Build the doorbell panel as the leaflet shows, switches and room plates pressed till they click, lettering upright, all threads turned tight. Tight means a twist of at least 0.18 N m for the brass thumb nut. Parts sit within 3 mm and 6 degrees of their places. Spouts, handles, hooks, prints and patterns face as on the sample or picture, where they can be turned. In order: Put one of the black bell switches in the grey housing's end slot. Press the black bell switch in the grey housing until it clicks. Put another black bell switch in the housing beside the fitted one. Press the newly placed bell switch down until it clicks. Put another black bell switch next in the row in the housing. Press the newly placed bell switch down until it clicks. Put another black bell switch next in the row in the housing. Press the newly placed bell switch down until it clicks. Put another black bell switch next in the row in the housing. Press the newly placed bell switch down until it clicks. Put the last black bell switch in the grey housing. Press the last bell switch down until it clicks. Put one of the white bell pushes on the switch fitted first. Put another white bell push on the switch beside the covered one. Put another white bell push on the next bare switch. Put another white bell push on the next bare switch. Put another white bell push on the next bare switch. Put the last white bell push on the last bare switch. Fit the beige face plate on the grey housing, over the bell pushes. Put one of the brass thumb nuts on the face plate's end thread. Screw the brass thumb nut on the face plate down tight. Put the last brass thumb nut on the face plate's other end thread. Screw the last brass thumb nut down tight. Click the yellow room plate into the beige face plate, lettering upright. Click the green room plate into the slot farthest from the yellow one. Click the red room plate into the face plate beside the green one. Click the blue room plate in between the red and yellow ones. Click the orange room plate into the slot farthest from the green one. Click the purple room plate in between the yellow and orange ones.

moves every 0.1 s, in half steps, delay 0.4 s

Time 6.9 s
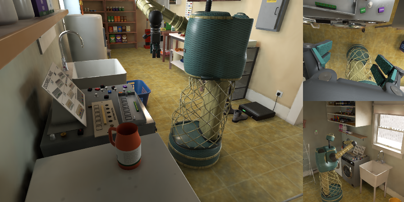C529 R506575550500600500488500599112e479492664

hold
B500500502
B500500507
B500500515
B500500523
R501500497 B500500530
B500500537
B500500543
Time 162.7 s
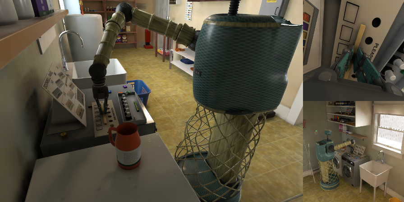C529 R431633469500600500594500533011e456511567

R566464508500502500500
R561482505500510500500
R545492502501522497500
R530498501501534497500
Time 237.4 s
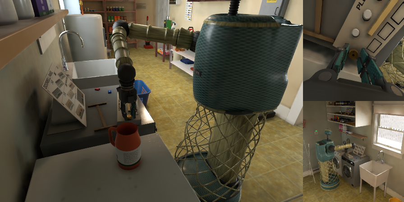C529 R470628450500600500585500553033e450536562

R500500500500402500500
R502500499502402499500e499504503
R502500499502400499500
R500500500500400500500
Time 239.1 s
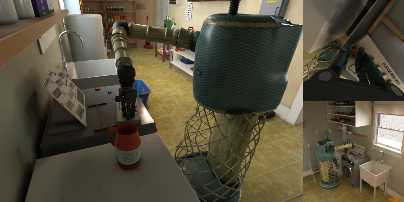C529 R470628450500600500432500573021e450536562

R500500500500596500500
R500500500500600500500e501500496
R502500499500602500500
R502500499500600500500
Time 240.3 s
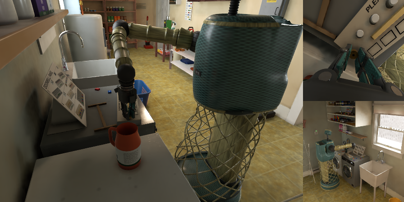C529 R470628450500600500590500545021e450536562

R500500500500600500500
R500500500501598502500
R500500500501600502500e500498500
R500500500500600500500
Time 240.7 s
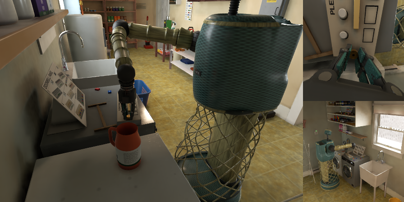C529 R470628450500600500598500480021e450536562

R500500500501600502500
R500500500501600502500e500496500
R502500499500600500500
R502500499500600500500e500498500
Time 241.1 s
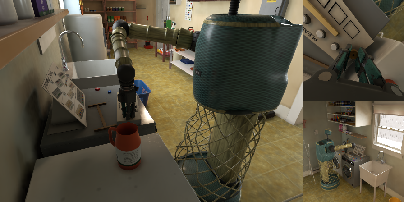C529 R470628450501600500558500419021e450536562

R502500499500600500500
R499500498500600500500e500498500
R499500498500600500500
R500500500500598500500e500504500
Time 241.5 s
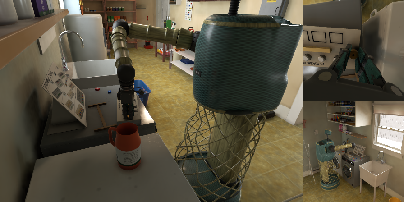C529 R470628450500600500486500401021e450535562

R500500500500568500500
R500498500500530500500
hold
hold
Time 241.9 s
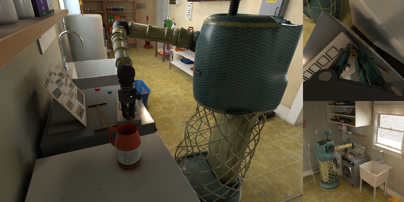C529 R470628450500600499417500445021e450535562

R502498499500500500512
hold
hold
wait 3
R500500500
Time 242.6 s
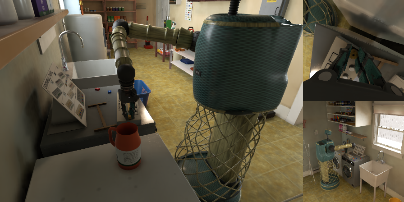C529 R470628450500600499410500457021e450535562

hold
R500500500500488500500
R500500500500450500500
R500500500500416500500e500500500
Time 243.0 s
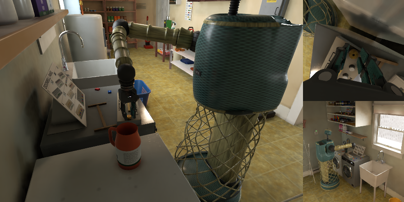C529 R470628450500600499410500456033e450535562

R499500498500402500500
R502500499500402500500e499506498
R502500499500400500500
R500500500500400500500e500504500
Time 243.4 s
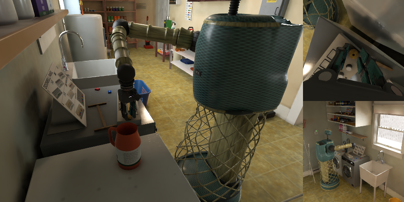C529 R470628450500600499424500435033e450535562

R500498500500402500500
R500500500500400500500
R502500499500400500500e499504498
R502500499500400500500
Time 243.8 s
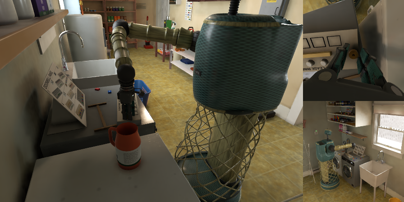C529 R470628450500600500498500400033e450536562

R500500500500400500500
R500500500500400500500e500504500
R500498500500402500500
R500500500500400500500
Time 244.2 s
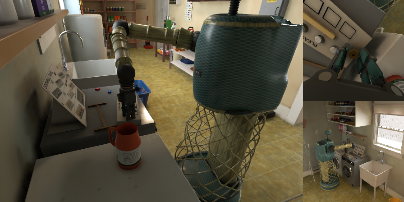C529 R470628450500600500560500420033e450536562

R499500498500400500500e499504498
R501500497500400500500
R500500500500400500500
R500500500500400500500e500504500
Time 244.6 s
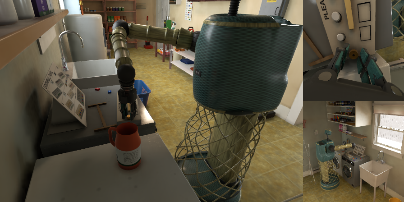C529 R470628450500600500599500484033e450536562

R502498499500402500500
R502500499502402499500e499504503
R500500500502400499500
R500500500500400500500
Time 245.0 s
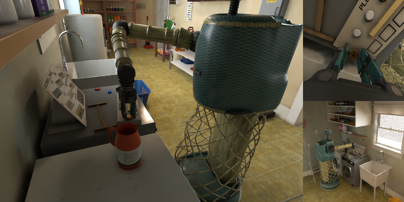C529 R470628450500600500583500557033e450536562

R500498500500400500500e500504500
R502500499500400500500
R500500500500400500500
R500500500500404500500e501498502
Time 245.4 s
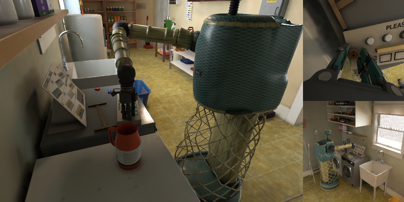C529 R470628450500600500522500598033e450537562

R502498499502434499500
R502500499502474499500
hold
hold
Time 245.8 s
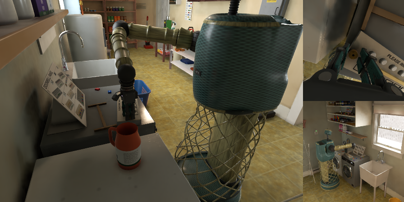C529 R470628450500600500449500586033e450537562

R500498500500502500484
R500500500
hold
hold
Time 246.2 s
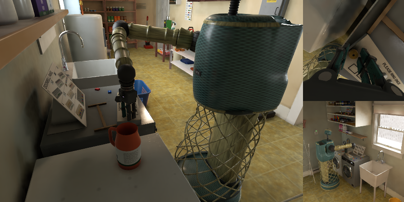C529 R470628450500600500432500573033e450537562

R500502500500502500500
R500502500500534500493
R500502500500574500504e499504504
R500502500500594500500
R500502500500598500500e500504500
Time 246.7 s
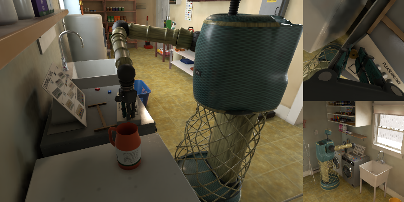C529 R470628450500600500433500574023e450536562

R500502500500600500500
R500502500501602502500
R500502500501600502500e499502498
R500502500501600502500
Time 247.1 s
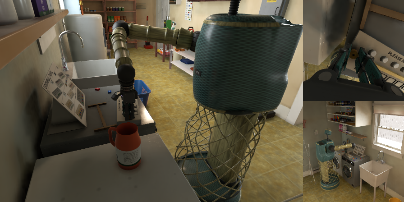C529 R470628450500600500472500596023e450537562

R500502500500600500500
R500502500501600502500e499504498
R500502500501600502500
R500502500499600503500
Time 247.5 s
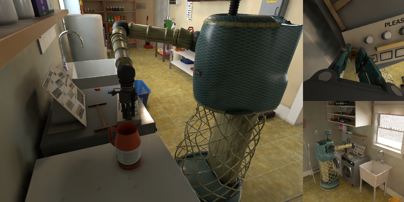C529 R470628450500600500554500584023e450537562

R500502500501600502500
R500502500501600502500e500500500
R500502500501600502500
R500500500501600502500
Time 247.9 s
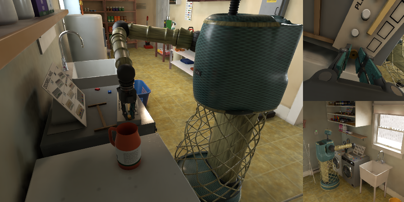C529 R470628450500600500594499533023e450537562

R500500500501600502500e500498500
R500500500501598502500
R500500500501600502500e500500494
R500500500503600501500
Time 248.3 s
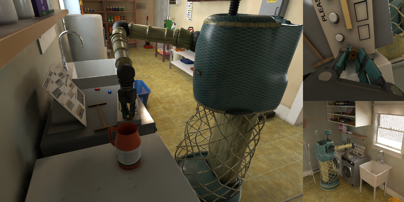C529 R470628450501600500591499459023e450536562

R500500500502600499500
R502500499502600499500e499502498
R502500499502600499500
R500500500502600499500
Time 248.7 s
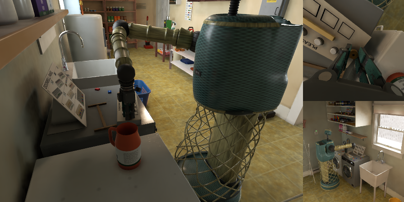C529 R470628450500600499538499408023e450536562

R499500498502600499500e499496498
R499500498502600499500
R500500500502580499500
R500500500500540500500e500504500
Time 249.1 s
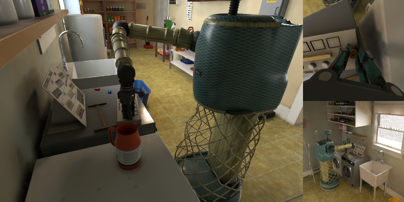C529 R470628450500600499464499407023e450536562

R500500500500512500500
hold
hold
hold
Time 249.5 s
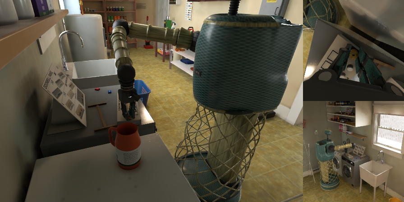C529 R470628450500600500412500452023e450535562

hold
R500502500
hold
hold
R500502500500500500510
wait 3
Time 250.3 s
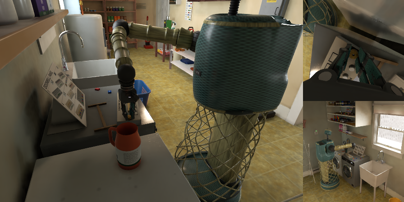C529 R470628450500600500410500457023e450536562

R500498500500480500500
R500498500500440500500
R502500499500412500500e500500500
R502500499502402499500
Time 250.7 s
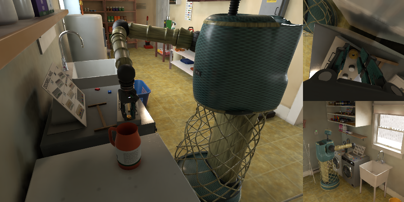C529 R470628450500600500410500457033e450536562

R499500498502400499500e499506496
R499500498500400500500
R500500500500400500500
R501498502500400500500e500504500
